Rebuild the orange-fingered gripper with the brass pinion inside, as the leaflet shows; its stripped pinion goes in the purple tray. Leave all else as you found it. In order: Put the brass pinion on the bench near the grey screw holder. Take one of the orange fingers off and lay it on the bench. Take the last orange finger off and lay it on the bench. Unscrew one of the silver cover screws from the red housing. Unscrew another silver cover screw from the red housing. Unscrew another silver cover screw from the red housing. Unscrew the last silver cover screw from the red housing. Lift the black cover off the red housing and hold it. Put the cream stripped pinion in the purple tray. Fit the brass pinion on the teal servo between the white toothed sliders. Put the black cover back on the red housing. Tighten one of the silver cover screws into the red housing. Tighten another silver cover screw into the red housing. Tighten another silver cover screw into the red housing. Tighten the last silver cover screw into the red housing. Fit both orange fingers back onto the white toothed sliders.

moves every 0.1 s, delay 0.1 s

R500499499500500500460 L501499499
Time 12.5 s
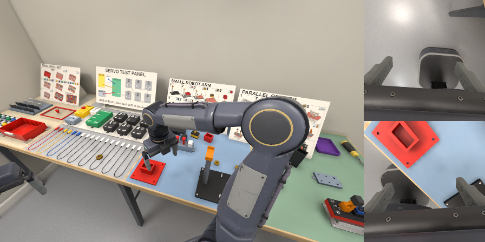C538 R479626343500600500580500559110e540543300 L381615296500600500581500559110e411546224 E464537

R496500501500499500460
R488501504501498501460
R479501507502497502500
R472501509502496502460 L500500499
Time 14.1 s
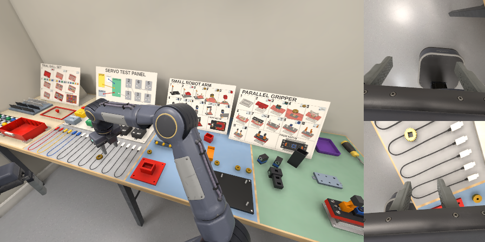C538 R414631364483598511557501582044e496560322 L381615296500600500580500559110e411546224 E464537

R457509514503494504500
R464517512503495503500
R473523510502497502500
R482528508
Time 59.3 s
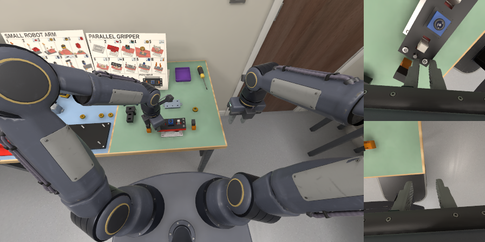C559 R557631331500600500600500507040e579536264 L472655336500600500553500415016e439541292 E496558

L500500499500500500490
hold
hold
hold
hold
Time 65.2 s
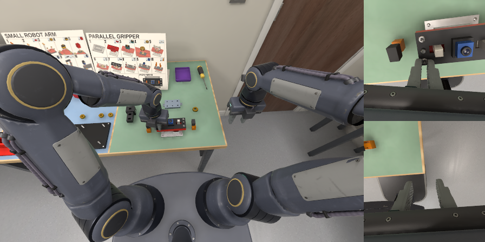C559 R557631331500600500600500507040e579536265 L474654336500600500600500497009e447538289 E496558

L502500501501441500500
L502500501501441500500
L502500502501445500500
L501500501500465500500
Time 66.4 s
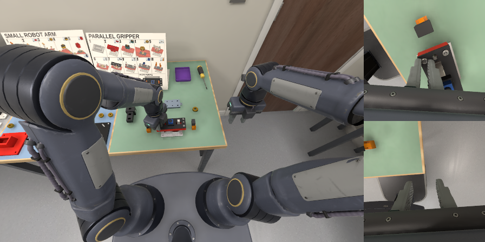C559 R557631331500600500600500507040e579536265 L475654337500600500540500591016e460538286 E496558

hold
L499499499500513500500
L498499498500536500500
L497499497500553500500
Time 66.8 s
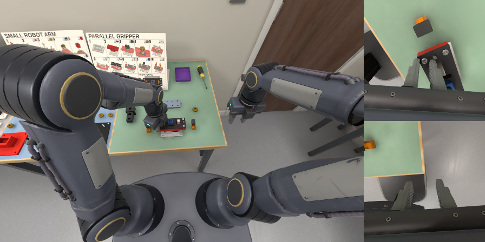C559 R557630331500600500600500507040e579536264 L475654337500600500547500588016e459538286 E496558

L497500497500558500500
L497500498500559500500
L497499499500558500500
L497499499500559500500
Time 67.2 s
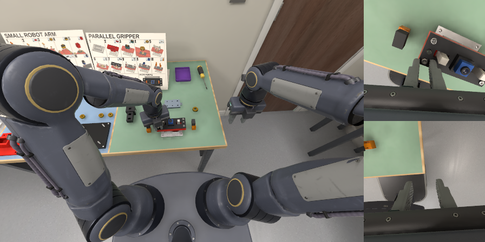C559 R557630331500600500600500507040e579536264 L474654336500600500596500527016e450538288 E496558

L496500499500557500500
L497500500500557500500
L497499501500558500500
L498499501500545500500
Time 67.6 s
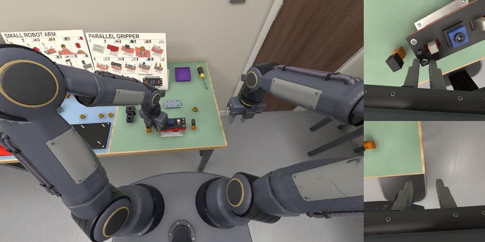C559 R557630331500600500600500507040e579536264 L473654336500600500583500444016e442540291 E496558

L499499500500522500500
hold
hold
L500500500500500500500
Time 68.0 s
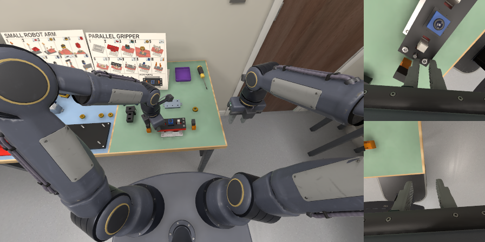C559 R557630331500600500600500507040e579536264 L472654336500600500553500415016e439541292 E496558

hold
hold
L499499499501500500490
hold
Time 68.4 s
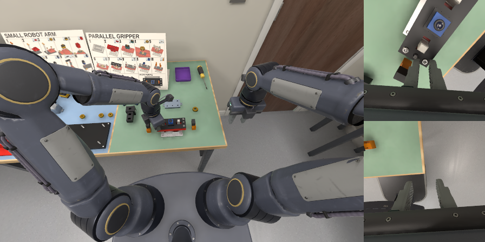C559 R557630331500600500600500507040e579536264 L472654337500600500553500415016e439541292 E496558

hold
hold
hold
hold
L500500499500487500500
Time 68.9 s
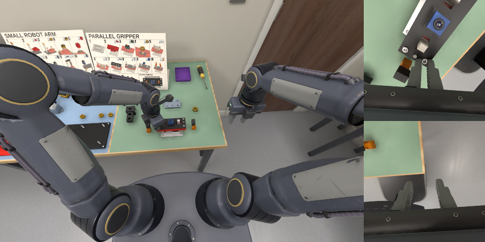C559 R557630331500600500600500507040e579536264 L472654336500600500553500415009e438540292 E496558

L501499498500464500500
L502499498500448500500
L502499498500442500500
L502499499500442500500e521495494
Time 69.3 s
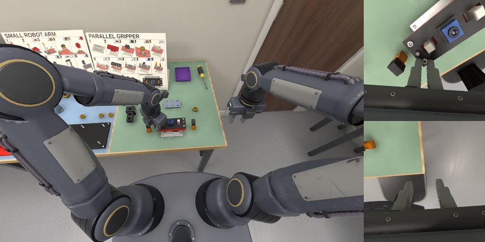C559 R557630331500600500600500507040e579536264 L473654336500600500585500447009e442539290 E496558

L502500499500442500500
L502500500501442500500
L502500500501442500500
L502500501500441500500
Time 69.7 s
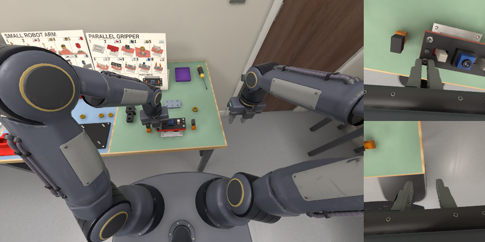C559 R557631331500600500600500507040e579536265 L474654336500600500596500530009e451538288 E496558

L501500501500441500500
L501500501500455500500
L500500500501478500500
hold
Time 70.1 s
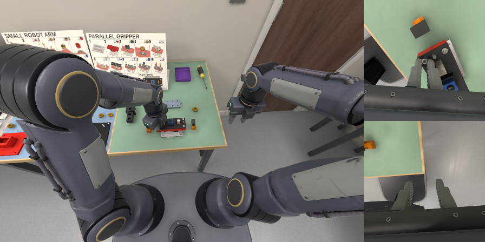C559 R557631331500600500600500507040e579536265 L475654336500600500550500587009e459538286 E496558

L499500499500500500500
hold
hold
L499500499500500500507
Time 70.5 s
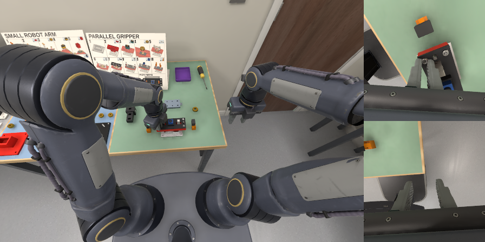C559 R557631331500600500600500507040e579536265 L475654337500600500540500591009e460538286 E496558

hold
hold
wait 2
L500499499
L500499499500513500500
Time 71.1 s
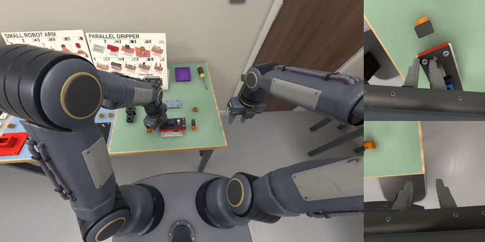C559 R557631331500600500600500507040e579536264 L475654337500600500540500592016e460538286 E496558

L499499498500536500500
L498499497500553500500
L497500497500557500500
L497499498500559500500
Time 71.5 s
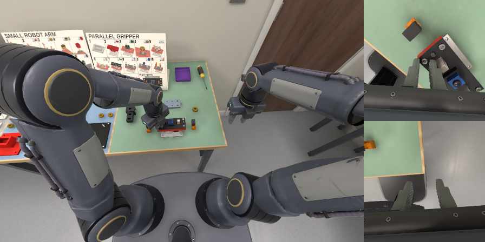C559 R557631331500600500600500507040e579536264 L474654336500600500576500565016e455538287 E496558

L496499499500559500500
L496499499500559500500
L497500500500558500500
L498500500500558500500
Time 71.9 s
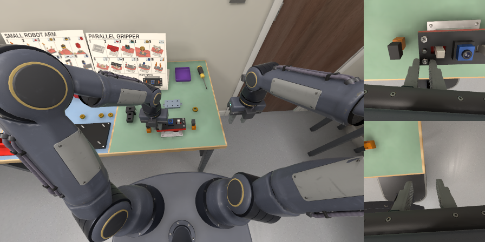C559 R557631331500600500600500507040e579536264 L473654336500600500599500484016e446539289 E496558

L497499501500558500500
L498499501500545500500
L499499500500523500500
hold
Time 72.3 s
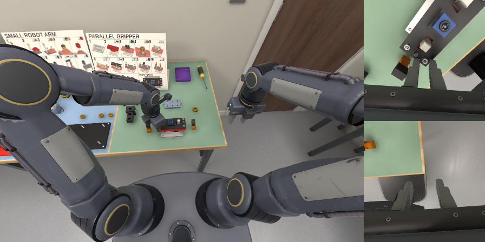C559 R557631331500600500600500507040e579536264 L472654336500600500558500418016e439540292 E496558

L500500499
hold
hold
L500499499500500500490
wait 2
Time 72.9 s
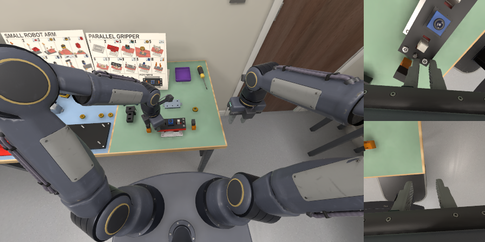C559 R557631331500600500600500507040e579536264 L472654336500600500553500415016e439541292 E496558

hold
hold
hold
L500499499500496500500
L500499499500476500500
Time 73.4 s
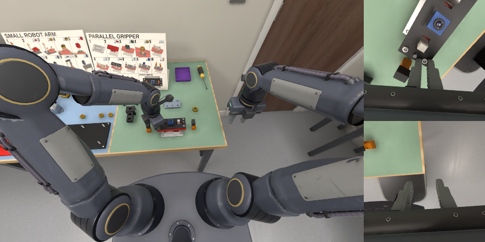C559 R557631331500600500600500507040e579536264 L472654336500600500553500415009e439541292 E496558

L501499498500454500500
L502499498501444500500
L502499499501441500500
L503499499500441500500
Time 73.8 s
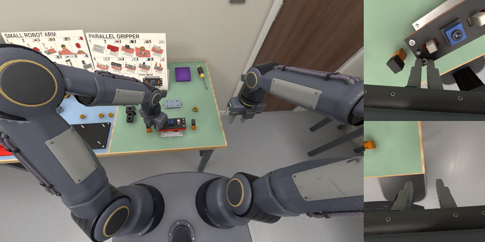C559 R557631331500600500600500507040e579536265 L473654336500600500590500456009e443539290 E496558

L502499500500442500500
L502499501501441500500e523497494
L502499501501441500500
L502499502501441500500
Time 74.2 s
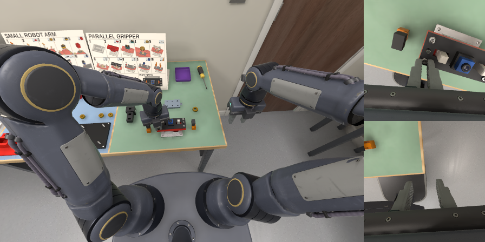C559 R557631331500600500600500507040e579536265 L474654336500600500592500540009e451538288 E496558

L501499502501446500500
L500499501501466500500
L500499500500488500500
hold
